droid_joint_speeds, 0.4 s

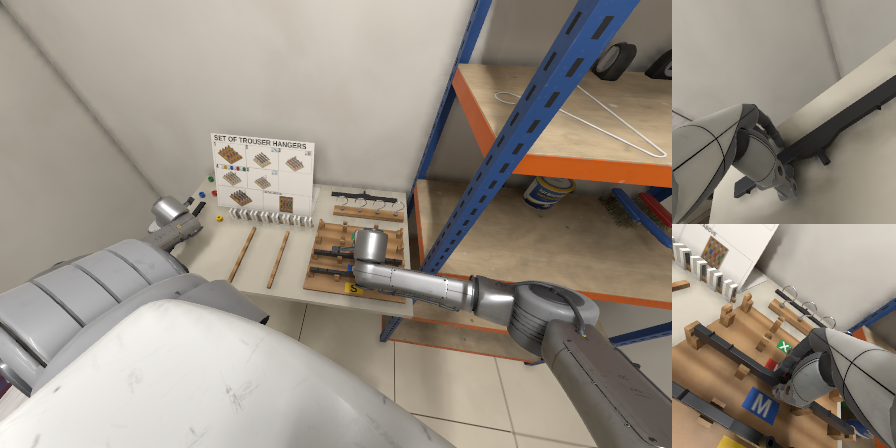R joints 60 6 -94 90 23 -68 87, 501 207 916, -7 0 -100, 89 44 -6, 8, tips 16 37 135, 25 62 136, 7 61 136, -11 61 132. L joints -20 54 4 72 21 -69 106, 214 857 853, 1 1 -100, 40 -92 -1, 18, tips 16 -27 122, 18 -76 123, 7 -47 80, -11 -44 71. Torso joints 900. Base. Head 33 51. Camera 117 45 1593, 53 34 -78, 55 -84 0

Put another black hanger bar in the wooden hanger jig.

[0.07, 0.03, 0.02, 0.09, 0.06, -0.05, 0.01, 0.81, -0.003, -0.018, 0.003, 0.000, 0.018, 0.001, 0.000, 0.018, 0.001, 0.000, 0.023, 0.000, 0.01, 0.00, 0.00, -0.01, 0.02, -0.01, -0.02, 0.91, 0.000, -0.011, 0.000, -0.001, 0.012, 0.000, 0.000, 0.000, 0.000, 0.000, 0.000, 0.000, 0.001, 0.000, 0.000, 0.000, 0.00, 0.00]
